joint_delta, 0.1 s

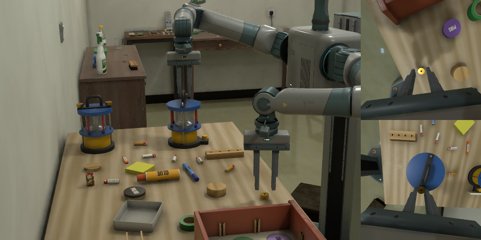R joints 111 38 -100 112 -74 87 -4, 543 -168 186, 0 0 -100, 97 -24 0, 24. L joints 91 76 -95 116 88 -86 -71, 486 453 48, 0 0 -100, 93 -36 0, 36. Torso joints 617. Base. Camera 1109 1728 688, -26 -92 -30, -96 28 -3

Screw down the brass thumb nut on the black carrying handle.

R511498487502507491629498 B500500500
